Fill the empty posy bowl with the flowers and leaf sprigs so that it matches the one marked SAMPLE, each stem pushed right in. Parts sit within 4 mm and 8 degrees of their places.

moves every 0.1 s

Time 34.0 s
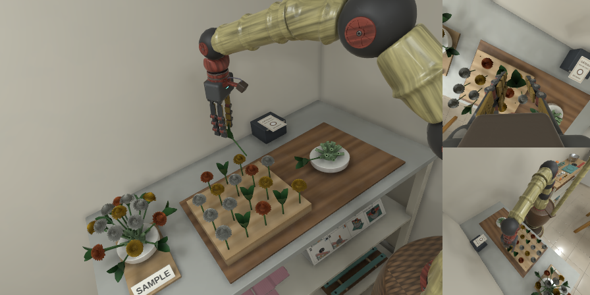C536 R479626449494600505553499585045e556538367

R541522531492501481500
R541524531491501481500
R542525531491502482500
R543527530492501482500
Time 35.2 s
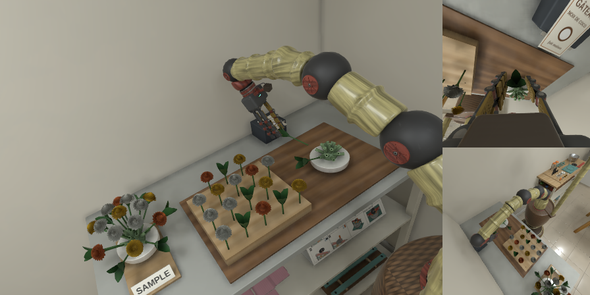C536 R523656476545587478554493584045e548575403

R512510496
R507501496
R504499497
hold
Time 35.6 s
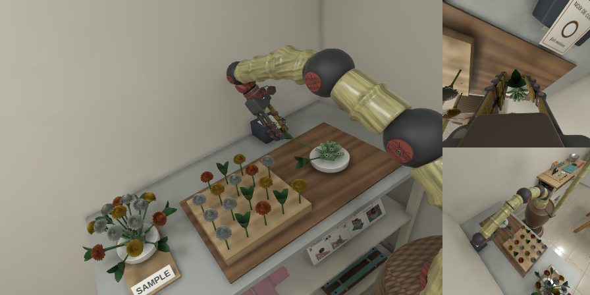C536 R526659475545587478554493584045e550573403

hold
hold
hold
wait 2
R504499498
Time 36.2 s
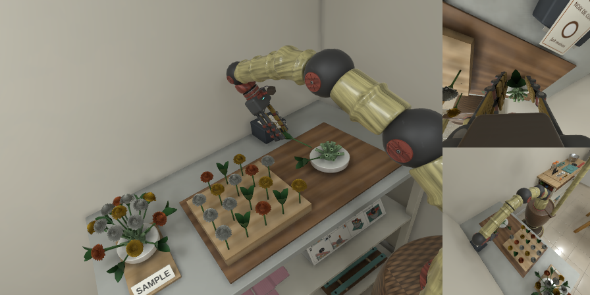C536 R526659475545587478554493584045e550573403

R507501496
R509501495
R509501495
R509501495
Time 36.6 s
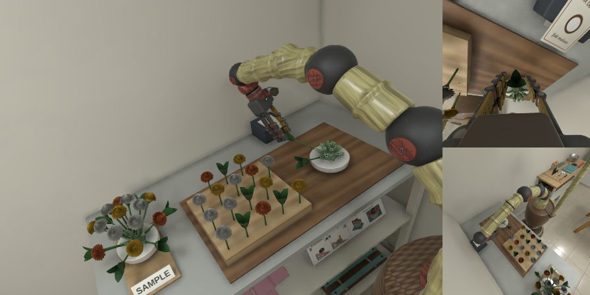C536 R529660474545587478554493584045e551571402

R508502496
R505500497
hold
hold
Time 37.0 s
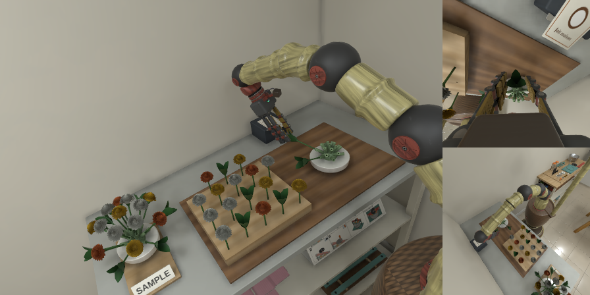C536 R531661473545587478554493584045e552569401

hold
R504499498
R507500496
R509502495
R510502494
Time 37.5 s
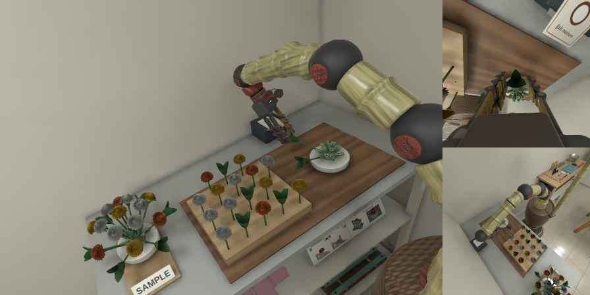C536 R532662472545587478554493584045e553568400

R509502495
R506500496
R503500498
hold
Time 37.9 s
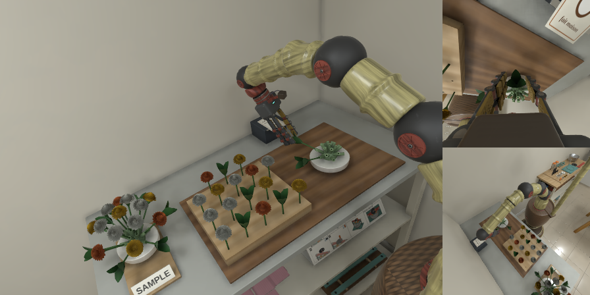C536 R535663471545587478554493584045e554566399

hold
R502499498500500500513
hold
hold
hold
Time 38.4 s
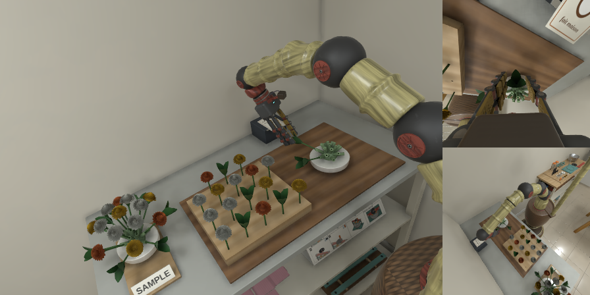C536 R534663471545586478554493584045e554566399

hold
R502498499
hold
hold
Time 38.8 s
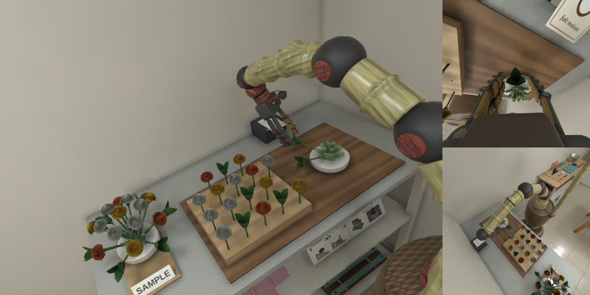C536 R535663471545586478554493584058e554566400

R500496500
R497491501
R493483501
R489475501501500500500
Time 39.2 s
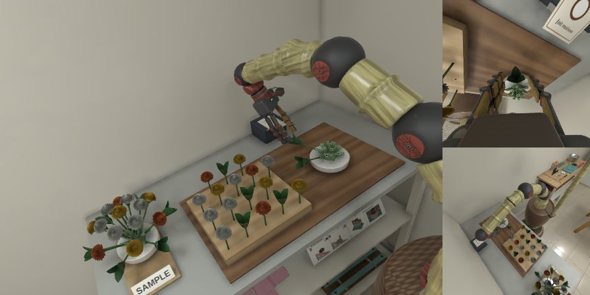C536 R532659471545586478554493584058e554566399

R487470495502502500500
R487467486505505499500
R487470477508508498500
R487475470510512497500
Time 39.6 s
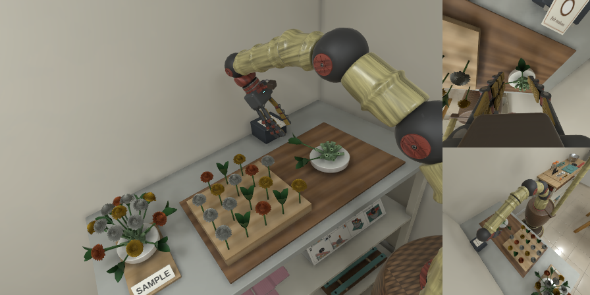C536 R526647465546587482560485578058e552560394

R487482470511514497500
R488488472512514497500
R489492474512515497500
R490494474513515497500
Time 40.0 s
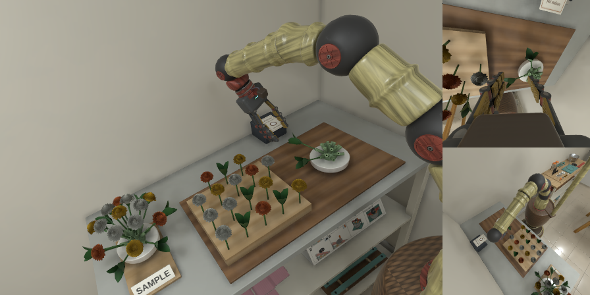C536 R520643454547587488574469560058e551552384

R490494474513515497500
R490496473513514498500
R489496474513514499500
R489498474512515499500
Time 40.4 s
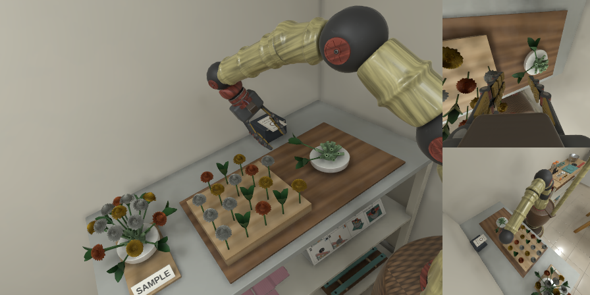C536 R515642444548587495582456536058e550546375

R489498474512515499500
R489499474513515499500
R489498474513514499500
R490499473513514500500
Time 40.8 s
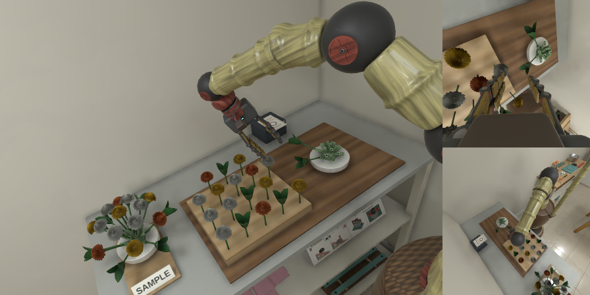C536 R510642433550586501586450510058e549543367

R490498474513514500500
R490498474513515501500
R489499474513515501500
R489499474513514501500
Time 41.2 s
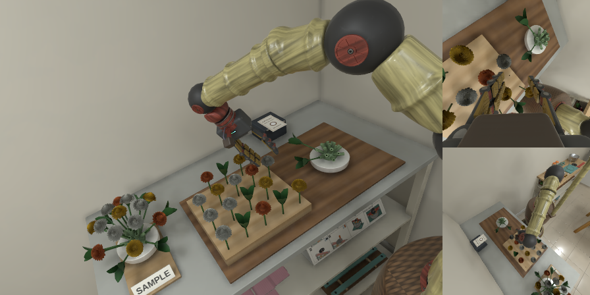C536 R505642423551586508585451482058e548541360

R489498473513514501500
R489498473513514502500
R490499474513514502500
R490499474513514502500
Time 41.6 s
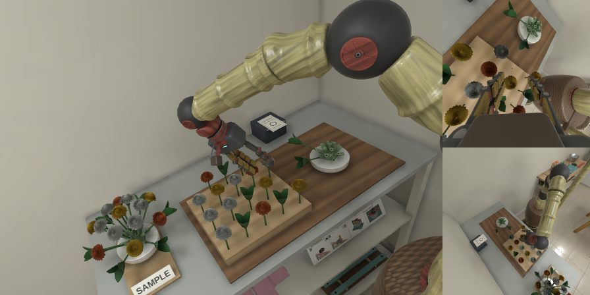C536 R500642412552584514579458456058e547539353

R489499474513514502500
R489498474514514503500
R489499474514514503500
R490498474513514503500
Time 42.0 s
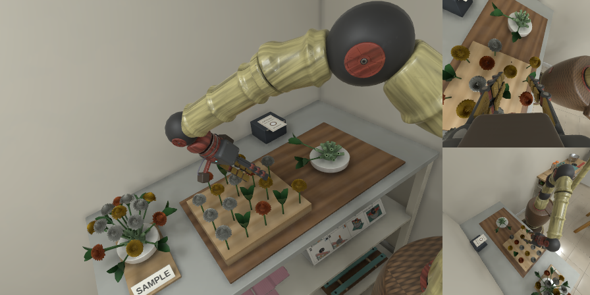C536 R494642402553582521569472434058e544539347

R489499473513514503500
R489499473513513504500
R487501470513513504500
R486501466513513504500
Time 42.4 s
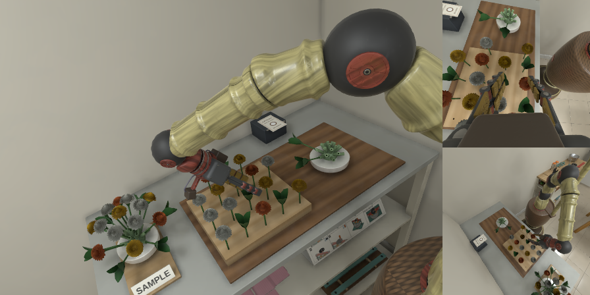C536 R488643390554580526556489418058e542540342

R485503464511510503500
R485504465507507502500
R488504471504504502500
R492503480
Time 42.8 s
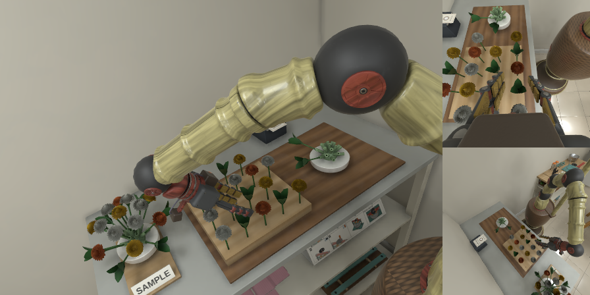C536 R482645378554578530549499413058e537542336

R497502488500501501500
hold
hold
hold
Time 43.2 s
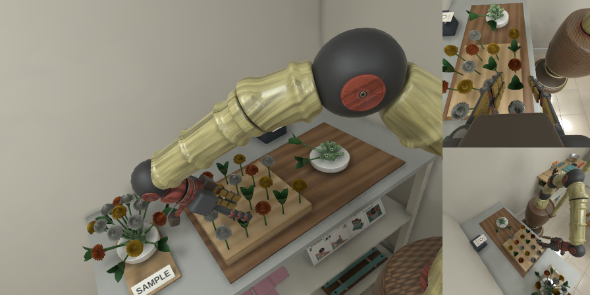C536 R481646376554579529548500412058e536542335

hold
hold
Re492501501
hold
hold
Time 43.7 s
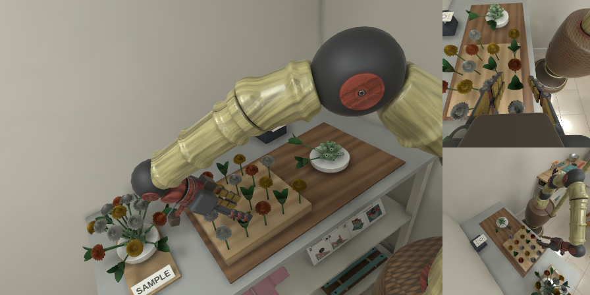C536 R481646376554579529548499412058e536542335

hold
R501502500
R501508500
R501517501
R501521501501500500500
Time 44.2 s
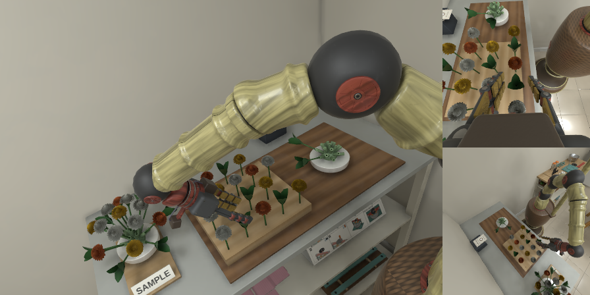C536 R481650376554579529548500412058e534543335

R502518500
R501511499
R502504499
hold
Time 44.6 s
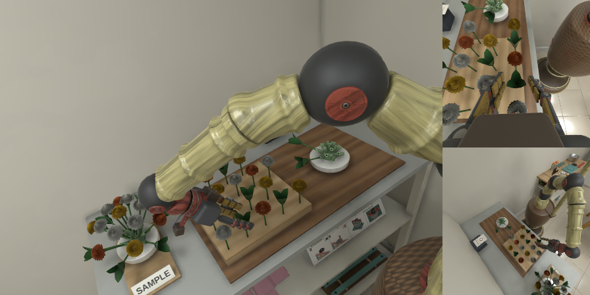C536 R481656376554578530548500412058e532546336

hold
R501498499500500500472
hold
hold
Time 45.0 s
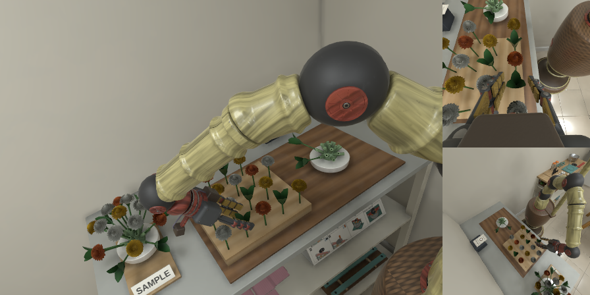C536 R481656376554578530548500412058e532546336

hold
hold
hold
hold
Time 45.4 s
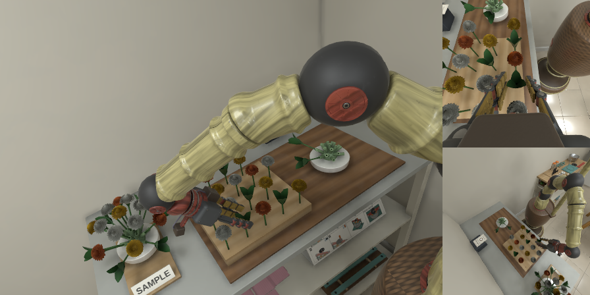C536 R481656376554578530548500412045e532546336

hold
R501497500
R501492500
R501485499
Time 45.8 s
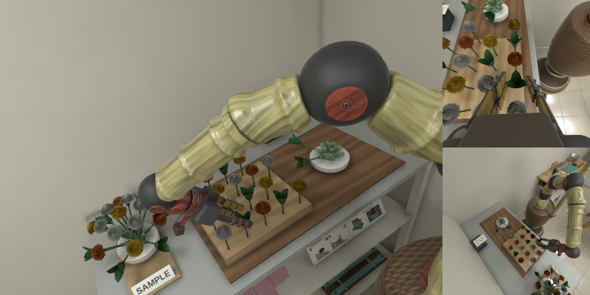C536 R481655376555578530548500412045e532545336

R501475499
R502465499
R503453501
R506446502
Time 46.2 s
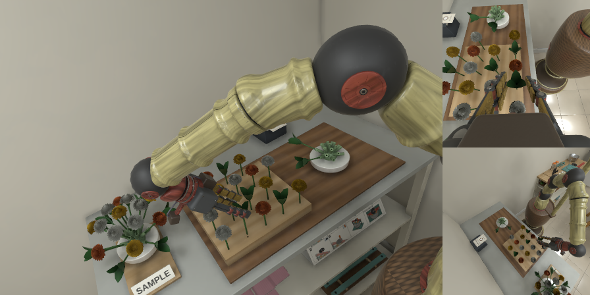C536 R481645376554579530548500412045e537541334

R511447505500501501500
R517452507501501502500
R526458511502503504500
R534465514502504506500
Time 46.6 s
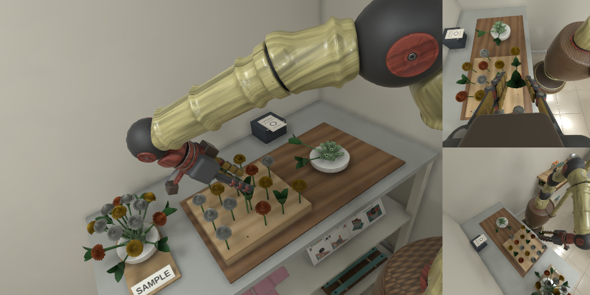C536 R487622379552580530547503412045e549532333

R543474517503506510500
R549483518504507513500
R553493518504508514500
R555500518504509515500
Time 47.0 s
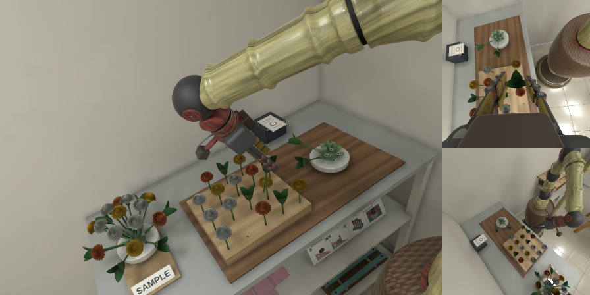C536 R504615386542586530538513409045e574523330

R554505519503509516500
R554507519503510516500
R554509520503510516500
R554510520503510516500
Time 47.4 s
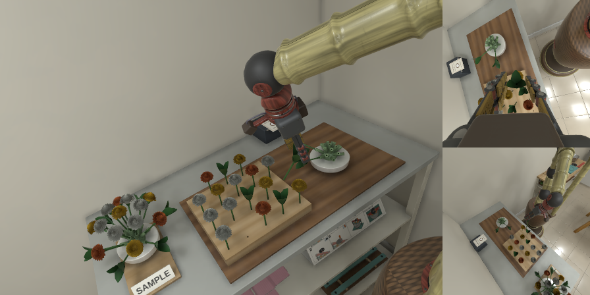C536 R529618395523593529519525405045e598520321

R554511519502510516500
R553510520501511516500
R552511520501511516500
R551512520500511515500
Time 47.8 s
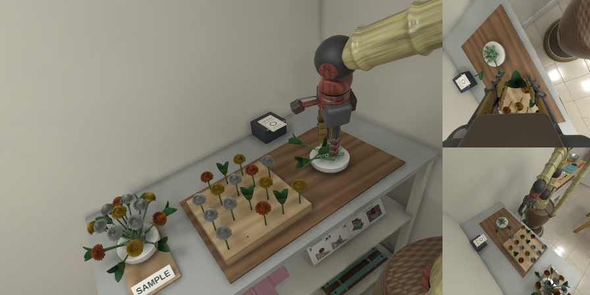C536 R551624403505596528498528404045e610522306

R549513519500511515500
R548513520500511515500
R547513520499510514500
R546513520498510514500
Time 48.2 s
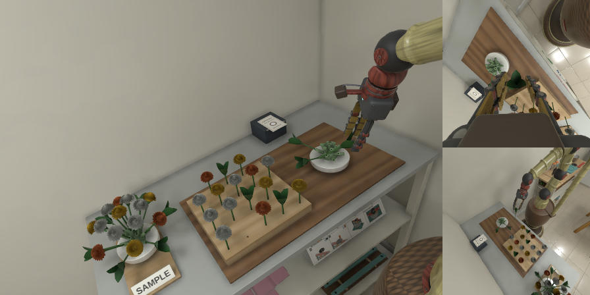C536 R571630410487595528477524406045e605524297

R546516520497510514500
R547518521497511515500
R547522522496511515500
R546525523496510514500
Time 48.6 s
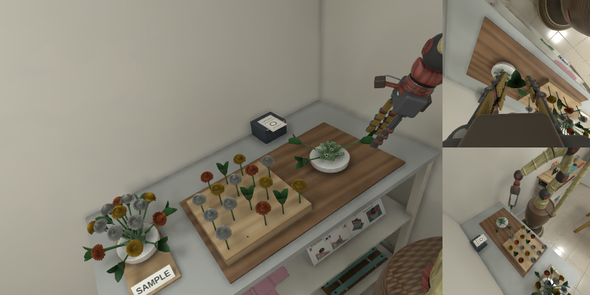C536 R590637418469591527459513410045e598523309

R542530521496509512500
R535535518496507510500
R525537514498505507500
R515534511499503503500
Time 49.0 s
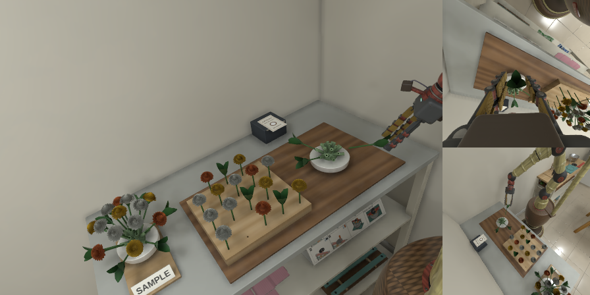C536 R603649425459587525450501413045e604526331

R506526509500501501500
R498515507
R494506504
R496501501
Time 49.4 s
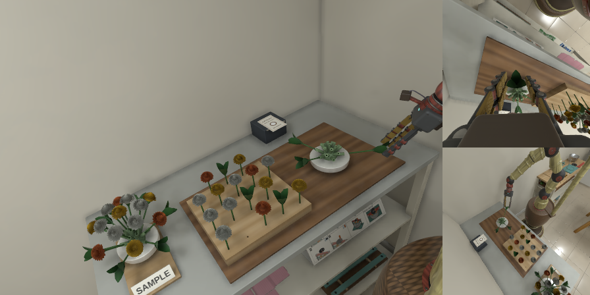C536 R605659429457587525449500414045e607528339

hold
hold
hold
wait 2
R499498499
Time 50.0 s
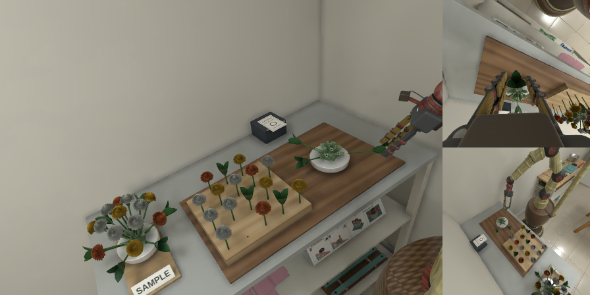C536 R605659429457587526449500414045e607528339

hold
hold
hold
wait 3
R497500501
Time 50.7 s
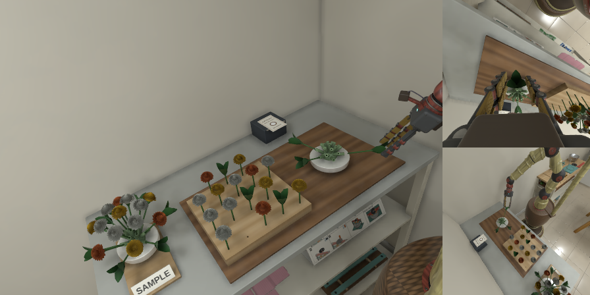C536 R605659429457587526449500414045e607528339

R494501502
R493502503
R494501503
R494501503
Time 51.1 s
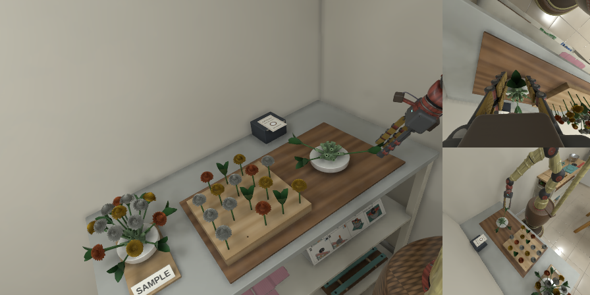C536 R602661431457587525449500414045e607528340

R495500502
R496500501
hold
hold
hold
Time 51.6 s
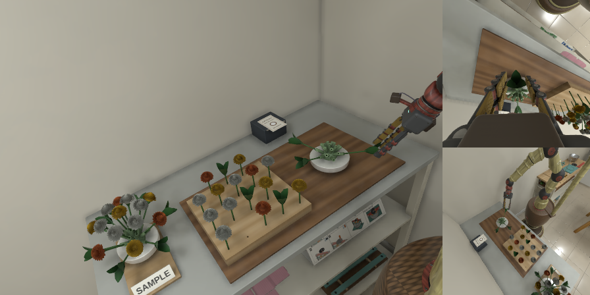C536 R600661431457587526449500414045e607529341

hold
R498499500
R496501502
R493502503
R492503504
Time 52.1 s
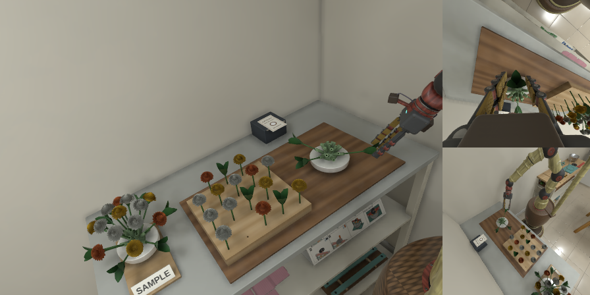C536 R599662432457587526449500414045e607529342

R493502503
R495501502
hold
hold
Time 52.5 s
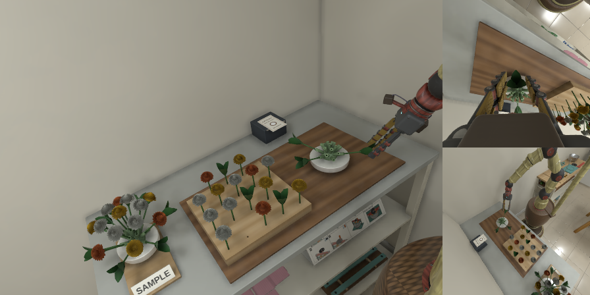C536 R597663434457587526449500414045e606529343

hold
R499499499500500500513
hold
hold
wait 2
